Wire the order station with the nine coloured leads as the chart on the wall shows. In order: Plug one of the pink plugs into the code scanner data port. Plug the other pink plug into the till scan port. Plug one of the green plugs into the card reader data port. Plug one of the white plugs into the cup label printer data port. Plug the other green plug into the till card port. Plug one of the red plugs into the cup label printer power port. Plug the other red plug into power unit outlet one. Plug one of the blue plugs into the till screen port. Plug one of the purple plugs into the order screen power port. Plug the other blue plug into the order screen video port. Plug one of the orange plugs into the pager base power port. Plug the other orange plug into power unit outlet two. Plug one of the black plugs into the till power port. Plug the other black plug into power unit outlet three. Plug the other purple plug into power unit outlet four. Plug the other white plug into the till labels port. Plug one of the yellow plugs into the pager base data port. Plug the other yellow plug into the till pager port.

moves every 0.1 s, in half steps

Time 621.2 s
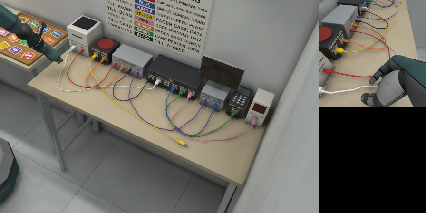C547 R393775581506578562572540443014t515527624i515568625m506543574e309660544

B533500501
B539500501
B544500500
B548500500
B552500501
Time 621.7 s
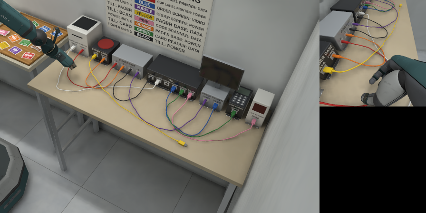C547 R409775572505578562572540443014t515527624i515568625m506543574e328660534

B556500501
B560500500
B563500500
R500500500 B567500501
B569500501
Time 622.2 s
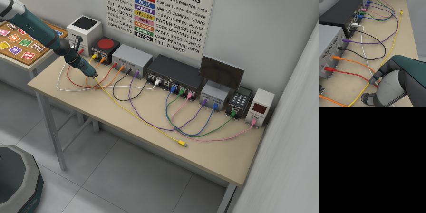C547 R440775556505578562572540443014t515527624i515568625m506543574e357660518

B571500501
B572500501
B573500501
B574500501
B574500501
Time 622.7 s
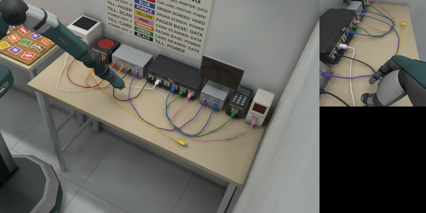C547 R475775538505578562572541444014t515527624i515568625m506543574e392660500

B574500500
B574500500
B573500501
B571500501
B569500501
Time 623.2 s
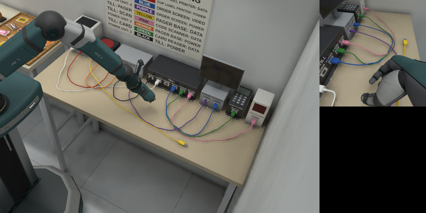C547 R507775521505578562572541444014t515527624i515568625m506543574e427660481

B567500501
B564500501
B561500500
B557500500
B553500500
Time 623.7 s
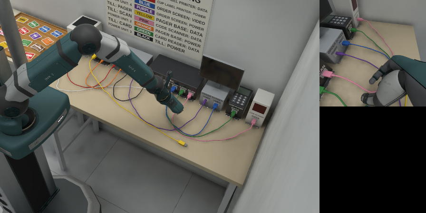C547 R540775504505578562572541444014t515527624i515568625m506543574e457660466

B549500501
B545500501
B540500500
B536500500
B530500500
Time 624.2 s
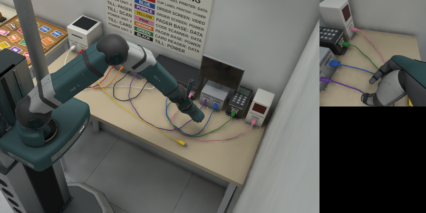C547 R559775494505578562572541444014t515527624i515568625m506543574e478660455

B524500500
B519500500
B514500500
B508500500
hold
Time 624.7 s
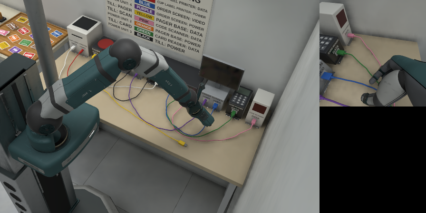C547 R569775488505578563572541444014t515527624i515568625m506543574e486660450

hold
hold
hold
R490500491500512519500t500499500i500501500
R479502482500526536500
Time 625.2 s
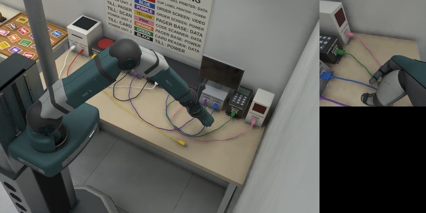C547 R568775488504578562571542443014t515527624i515568625m506543574e486660450

R473504478499532543500
R470508477495536546500
R470510477492536548500
R470510477489536546500
R470510477487538545500
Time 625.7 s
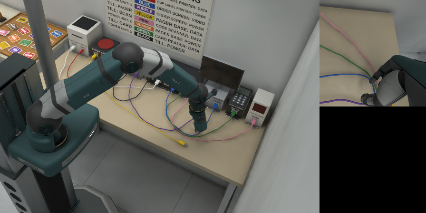C547 R559777482490579560523560424016t515526624i516569625m506543574e489663450

R470510477484538544500
R468510477480538545500
R468510477478536544500
R470512477474534541500
R471512479472534540500
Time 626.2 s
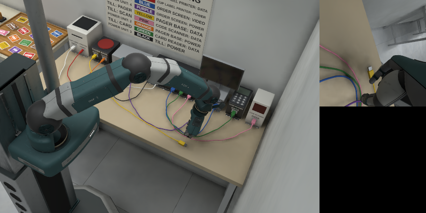C547 R551780475477583550472544415016t515526624i516569625m506543574e495675451

R469512479470534541500
R472514480467530539500
R474518482467526538500
R480522486469522532500
R487516492482512519500
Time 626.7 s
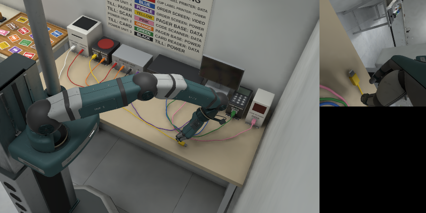C547 R543784470460585534440504420016t515526624i516569625m506543574e501698453

R494508496494504506500
hold
hold
hold
hold
hold
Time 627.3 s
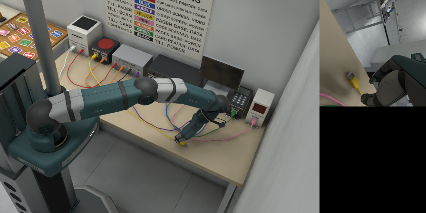C547 R542785469458585532439500421016t515526624i516569625m506543574e502701453

R501500502
hold
hold
hold
R511508490497506497500
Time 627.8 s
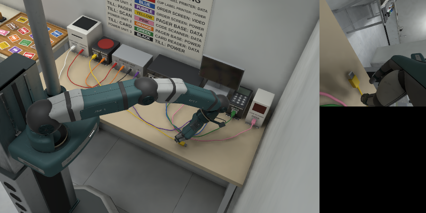C547 R543785469458585532439500421016t515526624i516569625m506543574e502701453

R523518481496510495500
R518526485497508497500
R508528493
R501526497
R502520499
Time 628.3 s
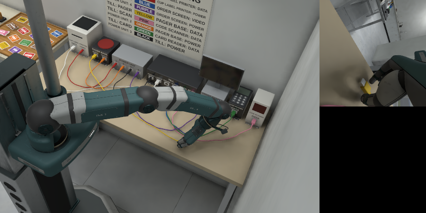C547 R546792467462586532435499424016t515526624i516569625m506543574e503710451

R502510499
R500504500
Ri500499500
Rt501499500
Rt501505500i500495500
hold
Ri500495500
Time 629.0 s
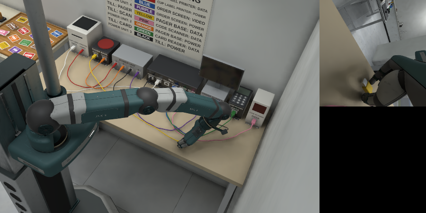C547 R546792467462586532435500424012t514529624i515567626m506543574e503711451

Rt501505500i501494500
Ri501494500
Rt501504500i501493500
Rt500504500i501492499
Rt500504500i501491499
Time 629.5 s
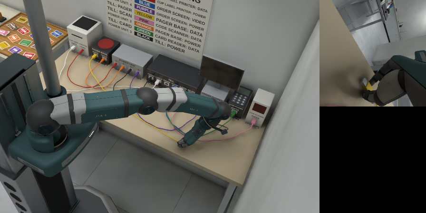C547 R546792467461586532435499424005t515533625i515563627m506543574e503711451

Rt500502499i501493498
Rt501506498i502490497m500500499
Rt501510496i502486495m500500497
Rt501512496i502486495
Rm500500497
R500500500i502486496m500500497
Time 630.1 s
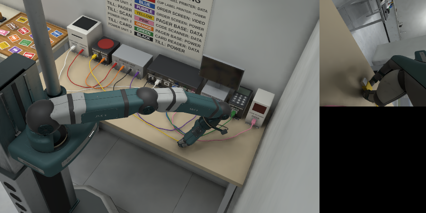C547 R546792467461586532435499424003t515534624i515561626m506543571e503711451

R502494499t501511497m500500497
R502484499m500500497
R499476498t501508498i502490497m500500497
R499472498t501505499i501494498m500500497
R500474500t501506498m500500497
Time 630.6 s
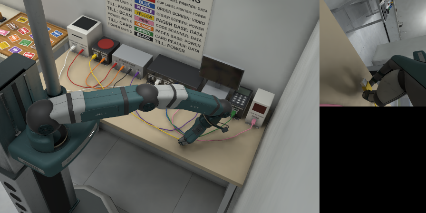C547 R546788467462587533435500424004t515533624i516560626m506544567e503706451

R500484500m500501498
hold
R500498500
hold
R500498500501498497500
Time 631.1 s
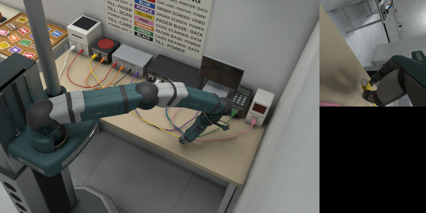C547 R546786467462587533435500424005t515533624i516561626m506545565e503705451

R501490504512490491500
R505482507524480485500
R507482512529474479500i501493498m500500501
R509488518530470476500t501508498i501492498
R510490522530466476500t501509498i501491497m500500499
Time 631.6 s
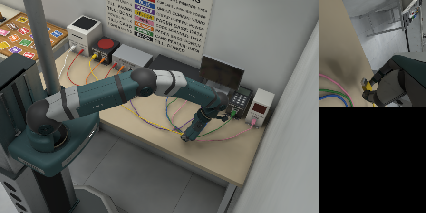C547 R548782470467583545455528415005t515533624i515561626m506545566e500688451

R512490521529464475500t501510497i502489497
R511490519527464473500t501511497i502488496m500500498
R509492520525464474500t501513496i502487496
R512492521522462473500m500500499
R513492523520462474500
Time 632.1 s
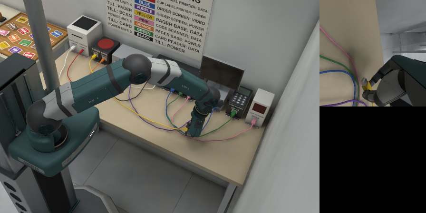C547 R551780476470579553495554416004t516533624i515560626m507545564e495674451

R513492523518460472500
R513492523517460470500
R512492521515460471500
R509494518512464474500
R506496511507478483500
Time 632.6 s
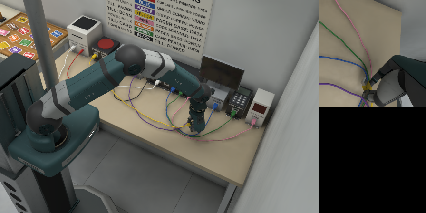C547 R554779482470580553535561429004t516533624i515560626m507545563e490665451

Rt501508498i502491497m500500499
R500500500t500505499i501494498m500501500
R500500500500500500500m500500501
Rm500500502
Rt501507498m500499502
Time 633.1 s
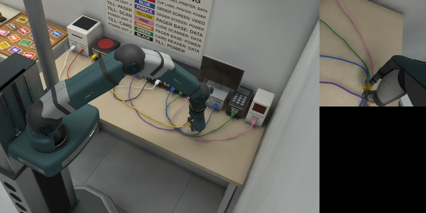C547 R555778482471580552540560431005t515533624i516561626m507545564e489664451

hold
B493500500
B481500501
B468500501
B456500501
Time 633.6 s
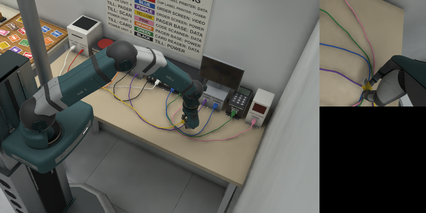C547 R546778487470580552540560431005t516533624i515561626m507544565e483665454

B447500501
B441500501
B438500501
R498500501 B437500501
B440500501
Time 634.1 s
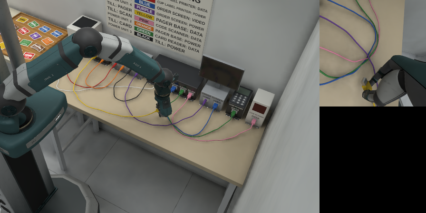C547 R517778503470580552540560431005t516533624i515561626m507544565e455664469

B447500501
B456500501
B467500500
B480500500
hold
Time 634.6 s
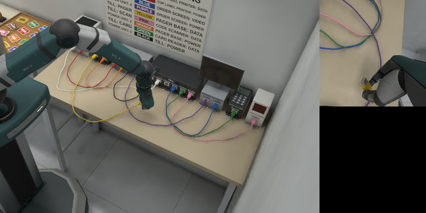C547 R500778512470580552540560431005t516533624i515561626m507544565e436664479

hold
B500500500
Rt500506498m500500501
hold
R502500499
